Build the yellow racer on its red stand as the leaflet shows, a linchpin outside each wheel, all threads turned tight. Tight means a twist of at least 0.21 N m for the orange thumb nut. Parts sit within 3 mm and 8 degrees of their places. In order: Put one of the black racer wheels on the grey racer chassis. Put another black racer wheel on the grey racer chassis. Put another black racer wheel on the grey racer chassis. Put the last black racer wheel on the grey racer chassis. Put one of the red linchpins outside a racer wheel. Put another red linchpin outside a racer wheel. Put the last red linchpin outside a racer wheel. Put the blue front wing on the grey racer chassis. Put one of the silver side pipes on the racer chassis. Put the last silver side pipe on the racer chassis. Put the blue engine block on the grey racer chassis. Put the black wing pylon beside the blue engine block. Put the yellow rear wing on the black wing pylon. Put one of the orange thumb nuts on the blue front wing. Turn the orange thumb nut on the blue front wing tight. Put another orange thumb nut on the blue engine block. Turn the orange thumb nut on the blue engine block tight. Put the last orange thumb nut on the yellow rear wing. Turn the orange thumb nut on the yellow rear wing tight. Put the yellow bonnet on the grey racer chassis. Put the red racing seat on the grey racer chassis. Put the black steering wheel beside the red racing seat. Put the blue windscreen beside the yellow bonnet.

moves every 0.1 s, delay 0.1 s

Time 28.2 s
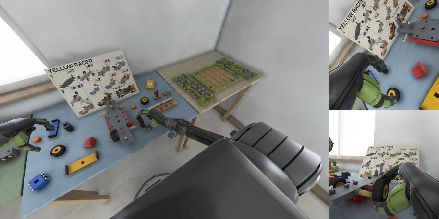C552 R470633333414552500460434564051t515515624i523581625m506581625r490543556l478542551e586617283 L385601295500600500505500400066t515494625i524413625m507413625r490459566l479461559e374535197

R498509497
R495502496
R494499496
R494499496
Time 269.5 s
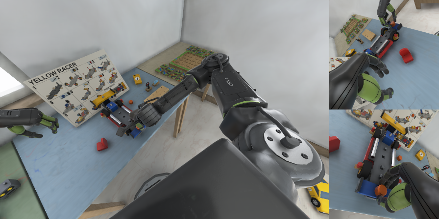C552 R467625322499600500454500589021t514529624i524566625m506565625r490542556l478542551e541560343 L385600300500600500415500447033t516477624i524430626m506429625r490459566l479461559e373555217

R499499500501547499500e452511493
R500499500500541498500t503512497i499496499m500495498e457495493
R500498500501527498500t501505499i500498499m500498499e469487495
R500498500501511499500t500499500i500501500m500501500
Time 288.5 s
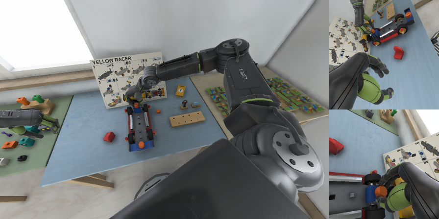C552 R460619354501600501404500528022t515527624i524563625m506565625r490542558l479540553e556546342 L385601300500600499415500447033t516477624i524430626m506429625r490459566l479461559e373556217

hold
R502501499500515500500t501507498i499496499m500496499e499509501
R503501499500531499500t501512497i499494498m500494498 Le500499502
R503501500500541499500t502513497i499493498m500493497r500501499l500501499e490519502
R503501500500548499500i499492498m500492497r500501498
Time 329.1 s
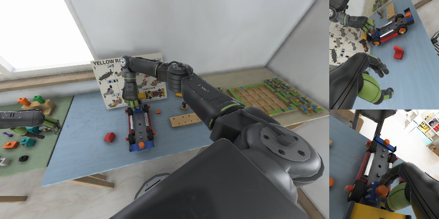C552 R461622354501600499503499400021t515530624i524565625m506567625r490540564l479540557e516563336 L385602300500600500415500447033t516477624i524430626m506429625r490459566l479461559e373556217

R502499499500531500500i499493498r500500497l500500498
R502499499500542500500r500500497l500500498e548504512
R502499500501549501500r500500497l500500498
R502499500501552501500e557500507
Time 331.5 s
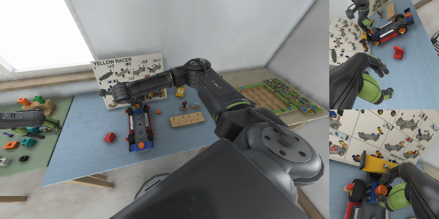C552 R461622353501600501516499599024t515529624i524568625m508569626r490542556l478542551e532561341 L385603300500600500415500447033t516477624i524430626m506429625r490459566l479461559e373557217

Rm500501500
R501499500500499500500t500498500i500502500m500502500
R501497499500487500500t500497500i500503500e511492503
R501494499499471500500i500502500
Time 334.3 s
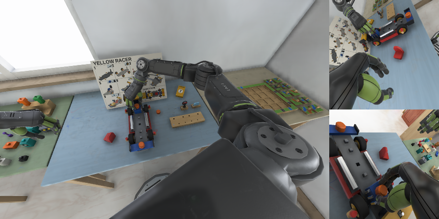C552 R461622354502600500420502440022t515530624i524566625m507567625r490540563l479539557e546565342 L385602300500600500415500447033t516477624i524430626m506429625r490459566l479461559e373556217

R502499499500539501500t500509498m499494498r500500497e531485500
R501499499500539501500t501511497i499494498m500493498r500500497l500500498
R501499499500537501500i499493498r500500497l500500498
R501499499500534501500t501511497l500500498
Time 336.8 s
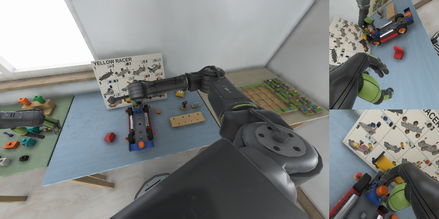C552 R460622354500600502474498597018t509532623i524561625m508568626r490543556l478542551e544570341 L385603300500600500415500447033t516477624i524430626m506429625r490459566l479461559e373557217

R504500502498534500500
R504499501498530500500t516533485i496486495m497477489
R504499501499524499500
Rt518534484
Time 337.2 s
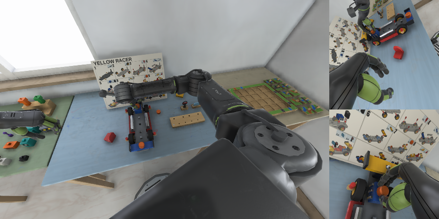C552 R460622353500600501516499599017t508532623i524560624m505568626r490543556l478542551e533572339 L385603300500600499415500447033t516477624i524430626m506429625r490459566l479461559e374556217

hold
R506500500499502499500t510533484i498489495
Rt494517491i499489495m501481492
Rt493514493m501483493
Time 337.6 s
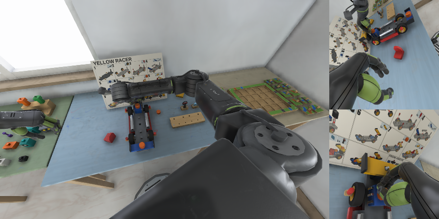C552 R461621354500600502521498598000t528552616i523556623m505560623r490543556l478542551e533572338 L386603300500600499415500447033t516477624i524430626m506429625r490459566l479461559e373556216

hold
Rt492514492i497486495m499483492
R503501493t494511494i498487495m498485493
R503500493t492497502i499496499m498494497r500498503l500499501
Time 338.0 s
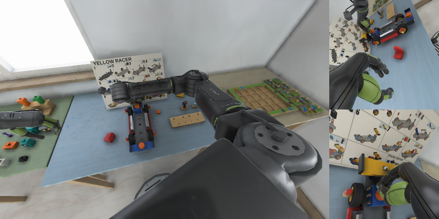C552 R461621354500600502521498598000t528553616i523558624m508559624r490543556l478542551e532572339 L385603300500600500415500447033t516477624i524430626m506429625r490459566l479461559e373556216

R503499493t491478507i501508501m498505500r500498507l501498506
R502497494t489469508i501513501m500512501r500498508l500498505
R502496494t488464508i501513501m500513501l500499503
Rt486463507i501511501r500499503l500500502
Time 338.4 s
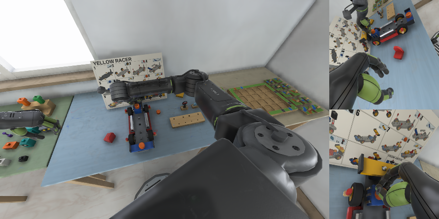C552 R461620353501600501521499598026t522529624i524569625m507570625r490541564l478539556e532571339 L385602300500600500415500447033t516477624i524430626m506429625r490459566l479461559e373556216

R502499499t489484500i500503500m500502500
Rt496501500m500499500r500500501
Rt500508500i500499500l500500502
R500499500i500499500
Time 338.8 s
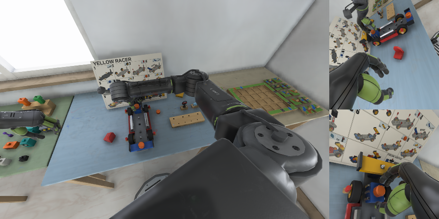C552 R461620353501600501520499598039t513519624i524572625m506572625r490540566l478539558e532571339 L385603300500600500415500447033t516477624i524430626m506429625r490459566l479461559e373556217

hold
R500498500l501500501
hold
hold
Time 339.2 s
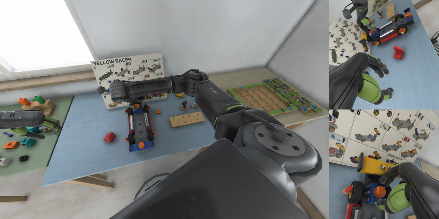C552 R460620354501600501520499598035t514522625i524572625m506572625r490540566l479539560e532571339 L385603300500600500415500447033t516477624i524430626m506429625r490459566l479461559e373556217

hold
R502500500500485500500t501501500i500499500m500499500
R503501499500470500500e528491506
R504501499500461500500
R503502500500456500500
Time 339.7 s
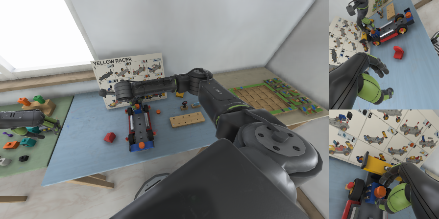C552 R461620354501600501490499600033t515523625i524571625m506569625r490540566l479539560e542568341 L385602300500600500415500447033t516477624i524430626m506429625r490459566l479461559e373556217

R502503500500458500500m500503501
R501504500500465501500t500501500m500502501e528495499
R500503500499479501500t500506499i499498500m500499500r500500499l500500499e517496499
R500502500t501511497i499495499m500496499r500500497l500500498
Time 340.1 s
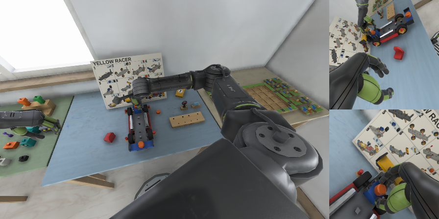C552 R461622354501600502438499579031t515523625i524571625m506568625r490540566l479539560e553566341 L385602300500600500415500447033t516477624i524430626m506429625r490459566l479461559e373556217

Rt502521494i499490498m500492497l500500497
Rt503529489i498485496m500488495r500500497
R501501498499500500500t503530487i498484495m500486494r500500497l501500498
R501501498499502500500t504531487i498483495m500484494l501501498
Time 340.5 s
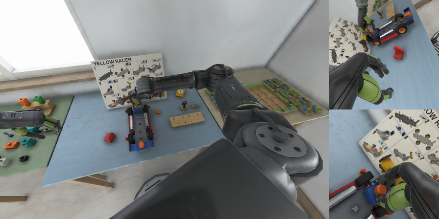C552 R461622355500600502436499577020t515531623i523567625m506565624r490540562l479539557e554567341 L385603300500600500415500447033t516477624i524430626m506429625r490459566l479461559e373557217

R500501499499510500500r500500497l501501498
R500501499499519500500t504531486l500500498
R500502498499527500500r500500497l500500498
R500502499499531499500e470506500
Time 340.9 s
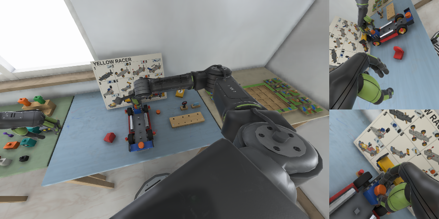C552 R461622354500600502452499588019t512531623i524566625m507565625r491540559l479540554e549569341 L385603300500600500415500447033t516477624i524430626m506429625r490459566l479461559e373557217

R500501499499533499500t509532486r499501498l500501498
R501501499499533500500t512531486m497481491
R502501500499530500500
R502500500499526500500t518531486i497488496r500501499l500501499e476502497
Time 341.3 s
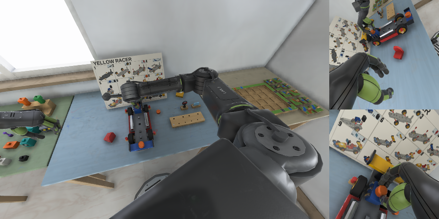C552 R460621354500600501496499600017t505532622i524562624m506566625r490541557l479541552e537571340 L385602300500600500415500447033t516477624i524430626m506429625r490459566l479461559e373556217

R502500500499516499500t521532486
hold
R500499499500502500500t521531486i496486495m501486494r500502499
hold
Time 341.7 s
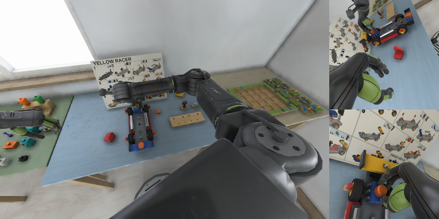C552 R461621354501600500514500599015t506534622i525564625m504563624r490542556l478542551e533571340 L385602300500600500415500447033t516477624i524430626m506429625r490459566l479461559e373556217

R500500500t522531485i496485494m501486493
Rt515524491i497488496m500489495
R500499500t506508498i499496499m500496499
R498497500t498499500i501500500m499503501r500499500
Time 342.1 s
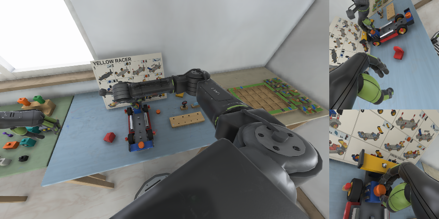C552 R461621354501600500515499599015t508533622i524566625m505561623r490543555l478542551e533571340 L385602300500600500415500447033t516477624i524430626m506429625r490459566l479461559e373556217

R498495500t498496500i501502500m500505501
R499493499t500494500i500505500m500507500r500500501
R500494499t505491501i499507500m501509501r500498503l500499501
R501497499t507492502i499503500m501505501r500498506l501498505
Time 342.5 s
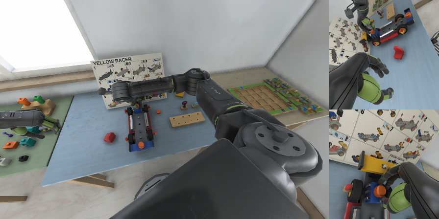C552 R461620354501600500515499599026t506528622i525569625m505568624r490542556l478542551e533570340 L385602300500600499415500447033t516477624i524430626m506429625r490459566l479461559e373556217

Rt506496502r500499504l500498504
Rt504499501r500500502
Rr500500502l501498503
Rt502500500
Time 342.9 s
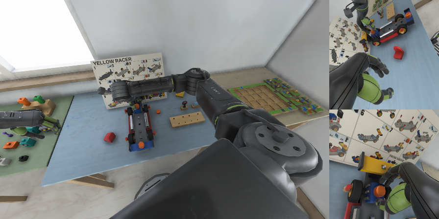C552 R461620354501600500515499599034t514522624i524571625m506571625r490541561l478539556e533570340 L385602300500600500415500447033t516477624i524430626m506429625r490459566l479461559e373556217

R502499499r500500502
R503499499r500500502l500500501
hold
Rr500500502l500501501
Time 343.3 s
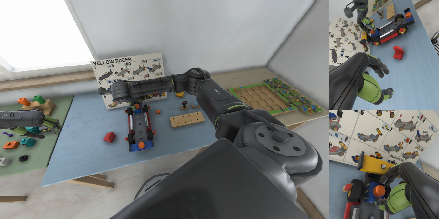C552 R461620353501600500515499599034t515522624i524571625m506571625r490540565l479538558e533570340 L385602300500600500415500447033t516477624i524430626m506429625r490459566l479461559e373556217

hold
Rl500501501
R501493500
R501480500
R510474502500494500500m500501500
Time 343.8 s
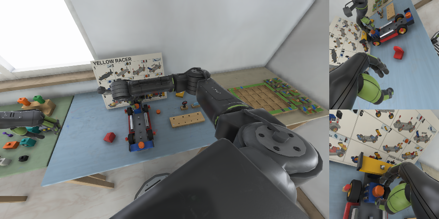C552 R461616354501600500515500599034t515522624i524571625m506571625r490540565l479539559e533569340 L385602300500600500415500447033t516477624i524430626m506429625r490459566l479461559e373556217

R526477505500485500500i500501500
R537486507500479500500t500499500
R539496508500477501500
R539506508500476501500t500499500i500501500m500501500
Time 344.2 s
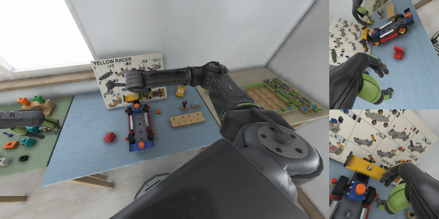C552 R474610357501600501487499599036t515521624i524572625m506572625r490540565l479539559e554565341 L385602300500600500415500447033t516477624i524430626m506429625r490459566l479461559e373556217

R540513508500475500500e564495486
R536521507500478500500
R526530505499485500500
R514535503499491500500
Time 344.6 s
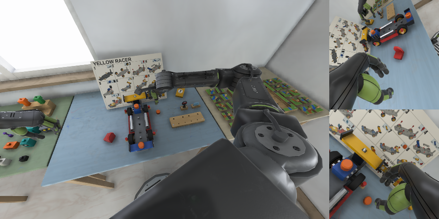C552 R489620360501600501456500590037t515521624i524573625m506573625r490540565l479539559e577565335 L385602300500600500415500447033t516477624i524430626m506429625r490459566l479461559e372557217

R505533501
R501524500
R500510499
hold
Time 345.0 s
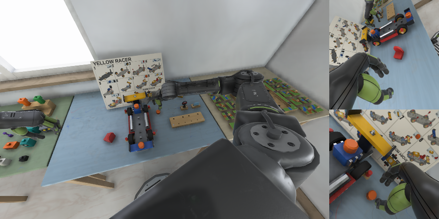C552 R490631361501600500453500588037t515521624i524573625m506573625r490540565l479539559e578569333 L385603300500600499415500447033t516477624i524430626m506429625r490459566l479461559e373557217

hold
hold
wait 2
R499499500
hold
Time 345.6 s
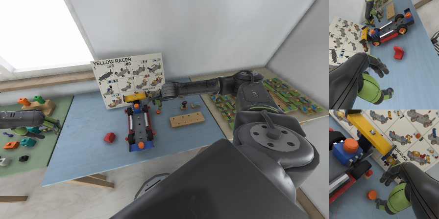C552 R490630361501600500453500589037t515521624i524573625m506573625r490540565l479539559e578569334 L385603300500600500415500447033t516477624i524430626m506429625r490459566l479461559e373557217

hold
hold
R502508499
R502518500
R502522500
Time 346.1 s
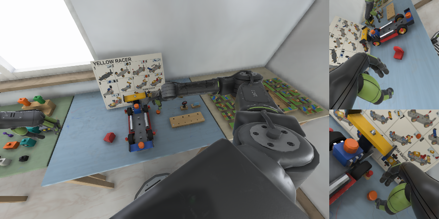C552 R490633361501600501454500589037t515521624i524573625m506573625r490540565l479539559e578570333 L385603300500600500415500447033t516477624i524430626m506429625r490459566l479461559e373557217

R501521499
R501518499e495504501
R500513499e496503501
R500506499501500500500
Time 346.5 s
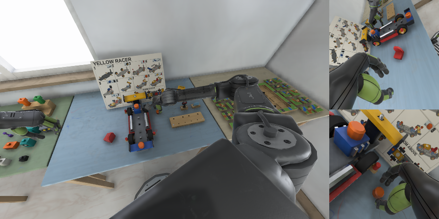C552 R491642361501600501453500589037t515521624i524573625m506573625r490540565l479539559e576573333 L385602300500600499415500447033t516477624i524430626m506429625r490459566l479461559e373556217

hold
hold
R501499500t500505500i500496500m500495500
hold
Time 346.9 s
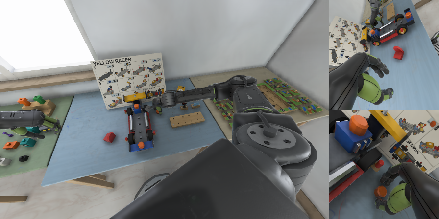C552 R491643361501600501453500588037t515521624i524573625m506573625r490540565l479539559e576573333 L385602300500600500415500447033t516477624i524430626m506429625r490459566l479461559e373556217

Rt500505500i500496500m500495500
Rt500504500i500496500m500495500
Rt500503500i500496500
Ri500499500m500499500
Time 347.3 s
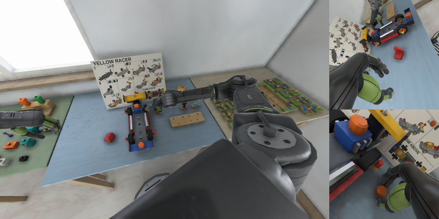C552 R491643361501600501453500588025t515527624i524567625m506566625r490540565l479539559e576573333 L385602300500600500415500447033t516477624i524430626m506429625r490459566l479461559e373556217

Rt501511497i499496499m500496498r500500498l500500499
Rt502519494i499493498m500492497r500500497l501500497
Rt501517495
Ri499491498m500491497r500500497l501501497
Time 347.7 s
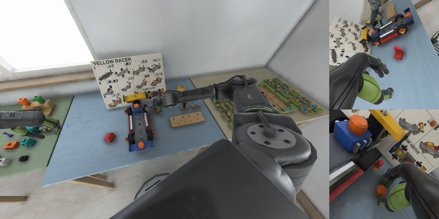C552 R491643361501600501453500588021t515530624i524566625m506565625r491540563l479539557e576573333 L385602300500600500415500447033t516477624i524430626m506429625r490459566l479461559e373556217

Rt501514496m500492497r499500497
Ri499492498l500500498
Rt501513496i499493498m500493497r500500497l500500498
R500496499t500511497i499494498m500494498l500500498
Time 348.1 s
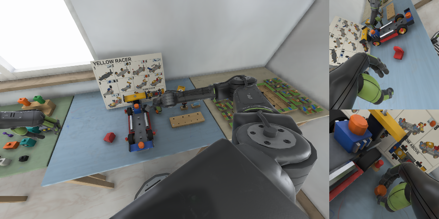C552 R491643361501600501453500589021t515530624i524566625m506565625r490540560l479540555e576573333 L385602300500600500415500447033t516477624i524430626m506429625r490459566l479461559e373556217

R500483499t500510497i499495498m500495498r500501497l500501498
R501469499i499495499l500501498
R501459499
R500452500500499500500t501512497i499494499m500494498r500501499l500501499
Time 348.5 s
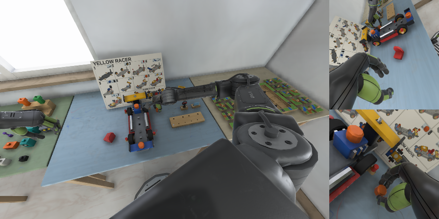C552 R491634361501600501453499589021t515529624i524566625m506565625r490541557l479541552e578569333 L385602300500600499415500447033t516477624i524430626m506429625r490459566l479461559e373557217

R496449501500497500500
R490449501500493500500r500502499e494478506
R477455505500484499500t501511497
R464463508500476500500
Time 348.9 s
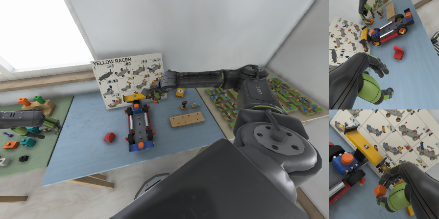C552 R487612362501600501446499584021t515529624i524566625m507565625r490543556l478542551e576560336 L385602300500600500415500447033t516477624i524430626m506429625r490459566l479461559e373556217

R460476509500474500500t501510498i499495499m499495499
R462487509500474500500
R459495510500471501500t501509498
R456500511501470501500t501508498i499496499m500496498
